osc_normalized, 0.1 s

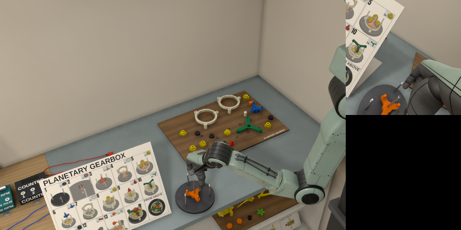R 339 395 112, -1 9 -100, 99 11 0, 39, tips 20 16 149, 20 96 150, 7 52 89, -13 48 79. Base. Camera -620 694 1271, 75 -18 -64, -30 -95 -8

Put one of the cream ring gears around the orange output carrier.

[0.122, -0.058, 0.016, -0.010, 0.007, 0.001, 0.09, 0.000, -0.022, 0.000, 0.000, 0.025, 0.000, 0.000, 0.000, 0.000, 0.000, 0.000, 0.000, 0.000, 0.000, 0.000]
